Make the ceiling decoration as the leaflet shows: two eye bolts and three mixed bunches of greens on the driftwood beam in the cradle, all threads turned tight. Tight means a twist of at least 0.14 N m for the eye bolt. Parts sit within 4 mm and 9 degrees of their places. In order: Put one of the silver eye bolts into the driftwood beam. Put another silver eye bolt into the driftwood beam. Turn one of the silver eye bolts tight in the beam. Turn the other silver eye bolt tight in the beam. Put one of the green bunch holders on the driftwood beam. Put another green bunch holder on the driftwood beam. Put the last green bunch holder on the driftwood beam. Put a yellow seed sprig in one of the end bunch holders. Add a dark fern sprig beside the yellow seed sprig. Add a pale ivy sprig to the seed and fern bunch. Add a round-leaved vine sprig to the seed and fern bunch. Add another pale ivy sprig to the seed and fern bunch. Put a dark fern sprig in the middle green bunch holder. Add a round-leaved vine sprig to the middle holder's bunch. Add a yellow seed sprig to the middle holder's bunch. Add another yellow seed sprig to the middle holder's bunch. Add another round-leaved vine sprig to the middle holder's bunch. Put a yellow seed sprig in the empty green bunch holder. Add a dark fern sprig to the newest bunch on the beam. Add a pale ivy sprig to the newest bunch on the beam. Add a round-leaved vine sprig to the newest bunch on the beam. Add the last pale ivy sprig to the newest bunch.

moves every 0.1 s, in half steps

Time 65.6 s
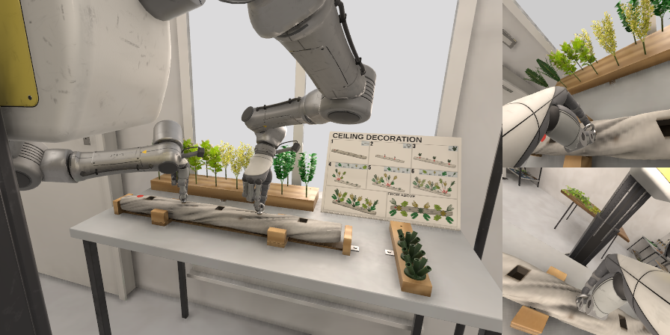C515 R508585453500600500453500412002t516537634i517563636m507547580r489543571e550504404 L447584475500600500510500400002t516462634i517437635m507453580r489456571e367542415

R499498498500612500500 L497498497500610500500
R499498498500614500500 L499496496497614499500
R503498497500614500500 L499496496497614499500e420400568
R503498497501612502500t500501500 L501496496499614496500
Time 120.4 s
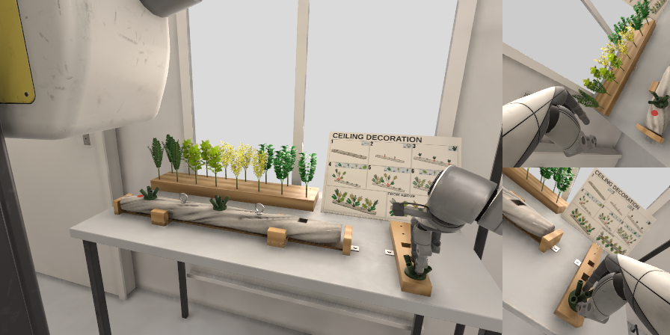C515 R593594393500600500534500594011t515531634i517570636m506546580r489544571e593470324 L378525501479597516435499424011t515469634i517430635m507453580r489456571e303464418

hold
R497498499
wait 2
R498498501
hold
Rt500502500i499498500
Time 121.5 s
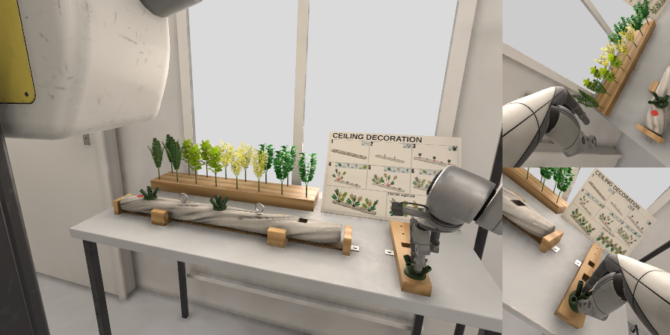C515 R593594393500600500534500594004t516536634i517565636m506547580r489544571e593470325 L378525501479597516435499424011t515469634i517430635m507453580r489456571e303464418

Rt501504500i501494500
Rt500502499i500497499
Rt501506498i501493497m500500499r500500499
Rt501511496i501490495m501500497r500500497
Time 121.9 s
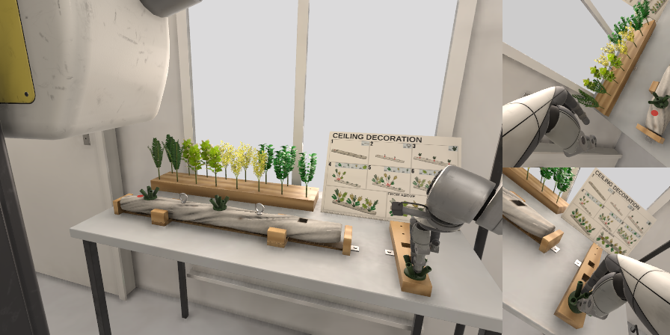C515 R593594393500600500534500594001t516537634i517562636m506547580r489544571e593470325 L378525501479597516435499424011t515469634i517430635m507453580r489456571e303464418

Rt501512496i502489496
R499496498t501512496m500500497r500500497
R499488496t501511497m500500497r500500497
R497476499t501511497m500500497r500500497
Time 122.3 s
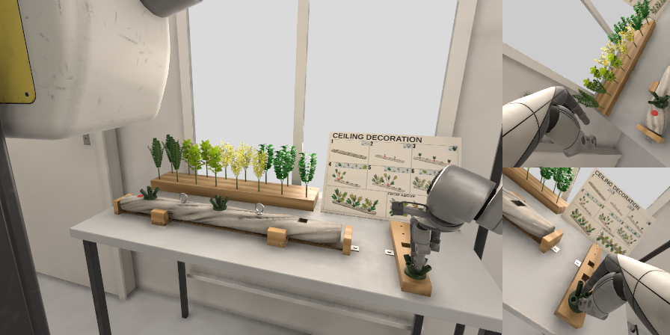C515 R593593393500600500534500594000t517539634i518562635m507547576r489544567e593469324 L378525501479597516435499424011t515469634i517430635m507453580r489456571e303464418

R493456505t501511497m500500497r500500497
R486440515t501511496m500500497r500501497
R469436532t501511496m500500497r500501497
R453438548t501509497i501490497m500500497r500501497
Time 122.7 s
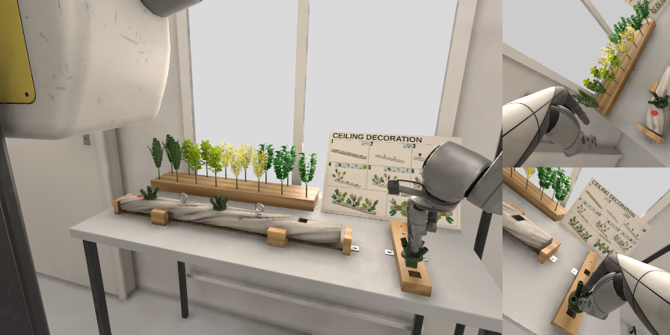C515 R590582397500600500534500594000t517539634i518562635m507547572r489545563e593461325 L378525501479596516436499424011t515469634i517430635m507453580r489456571e303464418

R440448559t500505499i500494498m500500497r500501498
R432458566t500504499i500495498m500501499r500501500
R428466567r500500501e501500557 Le500502500
R426470566m500500502r500500502
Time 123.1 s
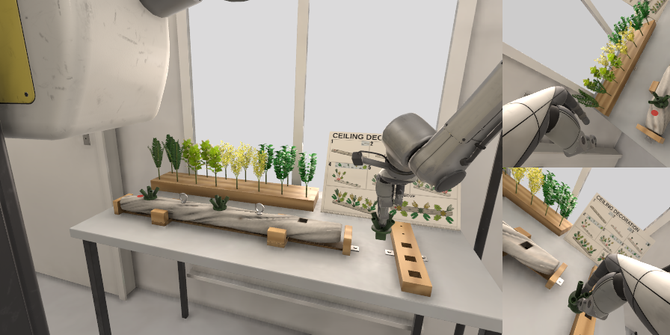C515 R576573410500600500534500594001t516538634i517562635m507548570r489546562e593458333 L378525501479597516435499424011t515469634i517430635m507453580r489456571e303464418

R422474568i501495499
R420478568
R419482566e494522579
R418486567e488524587
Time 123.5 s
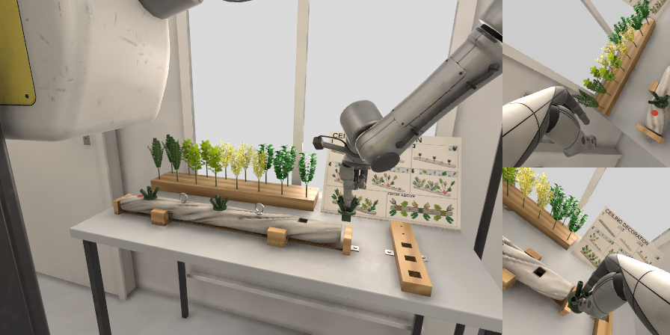C515 R560569425500600500534500594001t516538634i517562636m507547572r489546563e593462347 L378525501479597516436499424011t515469634i517430635m507453580r489456571e303464418

R417494565e482528593
R417502561e478536588
R427516553e475540581
R442528541
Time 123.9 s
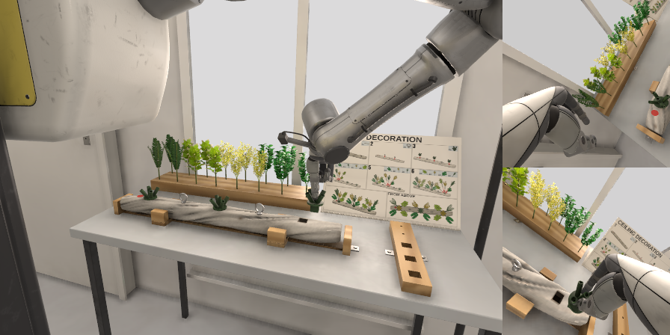C515 R543570438500600500534500594001t516538634i517562636m507547572r489546563e588468365 L378525501479597516435499424011t515469634i517430635m507453580r489456571e303464418

R464530523
R482524508t501506498
R494512502
hold
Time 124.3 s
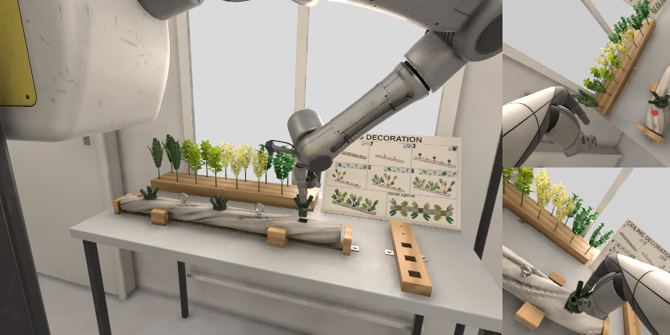C515 R538575442500600500534500594000t517538634i517562636m507547572r489546563e586474371 L378525501479597516435499424011t515469634i517430635m507453580r489456571e303464418

Ri501494498
hold
hold
hold
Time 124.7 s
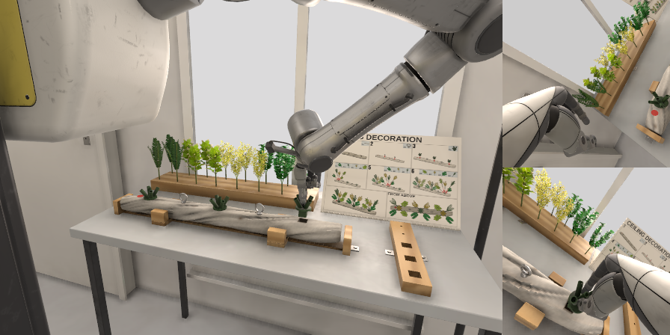C515 R538575442500600500534500594000t517538634i518562636m507547572r489546563e586474371 L378525501479597516436499424011t515469634i517430635m507453580r489456571e303464418

hold
R503500497
hold
R501498497
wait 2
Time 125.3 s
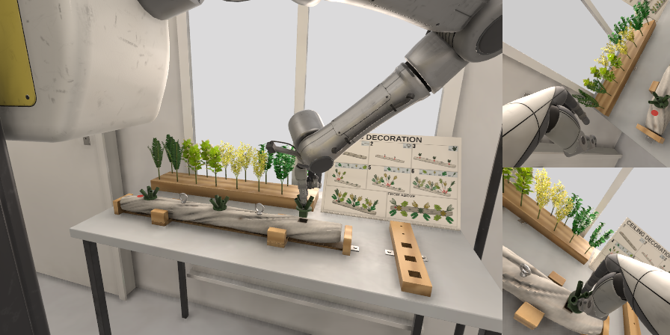C515 R538575442500600500534500594000t517538634i518562636m507547572r489546563e586474370 L378525501479597516435499424011t515469634i517430635m507453580r489456571e303464418

R499506496504500499500
R497512497509502495500
R497514497
R499512498504500499500
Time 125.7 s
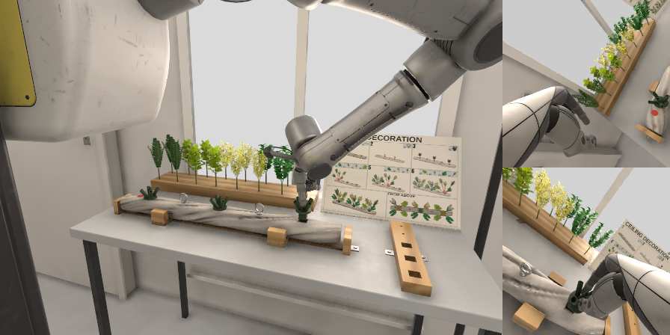C515 R538577442502600504535496594000t517538634i518562636m507547572r489546563e585478370 L378525501479597516435499424011t515469634i517430635m507453580r489456571e303464418

R499514498
R499518498
R499520498
R501520497
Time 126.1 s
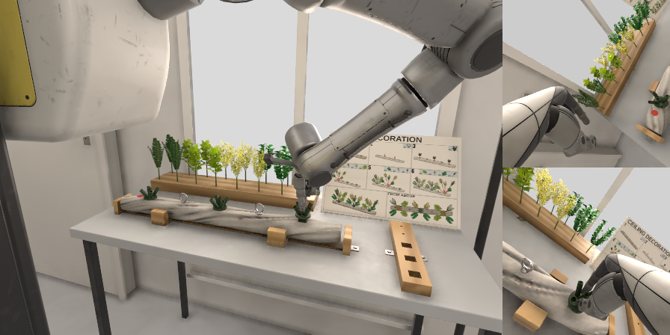C515 R538581442502600504534495594000t517538634i518562636m507547572r489546563e585481370 L378525501479597516435499424011t515469634i517430635m507453580r489456571e303464418

R501516497
R501510497
R499504498
hold
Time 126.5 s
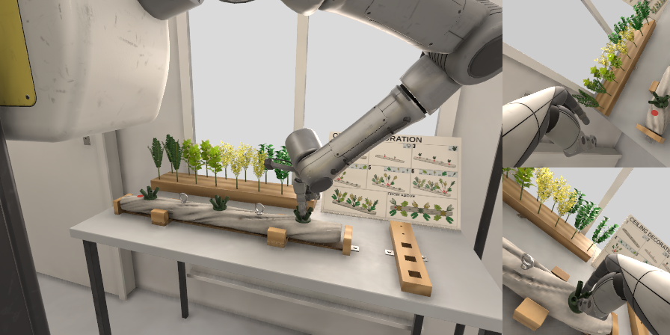C515 R538584442502600504534495594000t517538634i518562636m507547572r489546563e584483370 L378525501479597516435499424011t515469634i517430635m507453580r489456571e303464418

hold
hold
Rt500503499i500497499 L511498502502498499500t499504500i499496500
Rt500501500i500499500 L524498508502494499500t499508500i500492500
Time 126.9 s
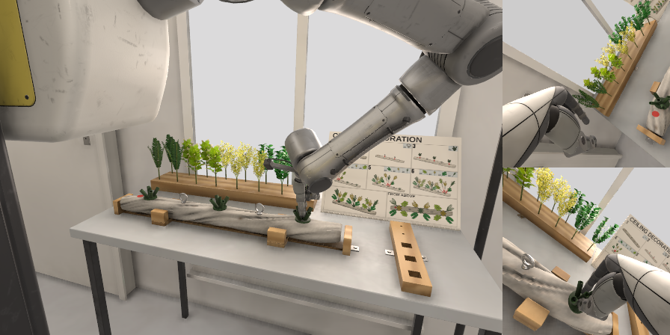C515 R538584442502600504534495594001t516538634i517562636m507547572r489546563e584483370 L379525502480597516436500423014t515471634i516428635m507453580r489456571e304464419

R501500497t500499500i500501500 L547498520500490500500t498510500i500490500
R501498497 L570500531500486500500t498511500i500489500
R501488497t500499500i500501500e501484508 L585500538501482502500t498511500i500489500
R498472501t500499500i500501500e503476508 L592500540501482502500t498511500i500489500
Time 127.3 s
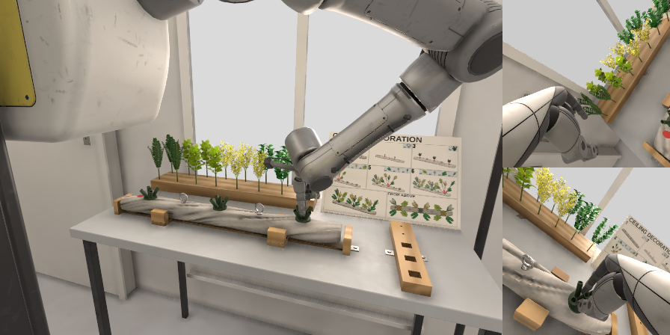C515 R538583442502600504534495594003t516536634i518563636m507547572r489546563e584482371 L391525508478597514444499417032t513483634i516416635m507453580r489456571e314473430

R491448503500494500500t499495500i499506500e506464504 L595498541503482501500t499509500i500491500
R478428510501488497500t499492500i499510500m500499503r500499504e505454509 L594498539503480501500
R459420523501478496500t498489500i499512500m500500506r500499505 L594498539503480501500
R442424535501470496500t498488500i499511500r500499505 L592500540503482501500e610516561
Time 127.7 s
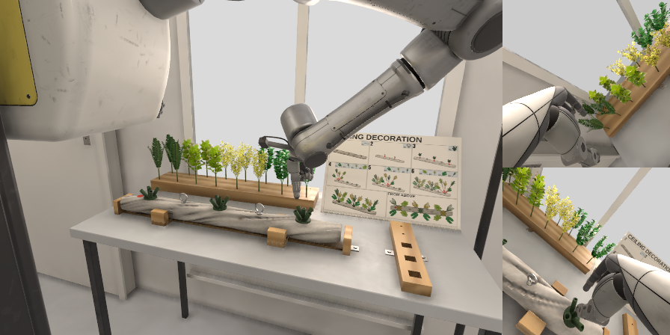C515 R533570445503600505526494596015t515529634i517573636m507547575r489545567e585473372 L411525517475596511456499410045t512491634i516407635m507453580r489456571e334480445

R430432543500466494500t498488500i500511500m500500505r500499504 L588500539503482501500
R427438547502464493500t498488500i500511500m500500502r500499503 L578500536502484499500
R426440549502464495500t498490500i500510500m500500502e472462559 L555500525502488499500
R431436550502464495500t499494500e470454559 L532498514
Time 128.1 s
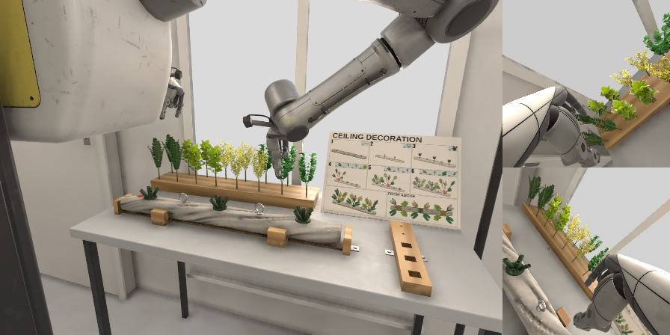C515 R517556456507599508497493600038t512513634i516588636m507547579r489544571e581465383 L428526525474596508467499406045t512492634i516407635m507453580r489456571e353482453

R439428549502464495500e472444548 L512496504502496499500e521504505
R455422547502464495500 Le511500502
R485420537502466495500 L497498497500500500500
R519420523502466493500
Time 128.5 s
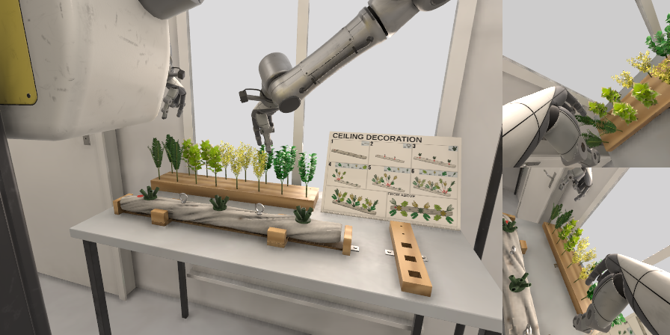C515 R511540466509599511471492595040t512512634i516589636m507547580r489544571e577452389 L429526525474596508468499405045t512492634i516407635m507453580r489456571e356482454

R554430504502466495500
R575438491502466495500
R584452479501468496500
R578462475501470496500
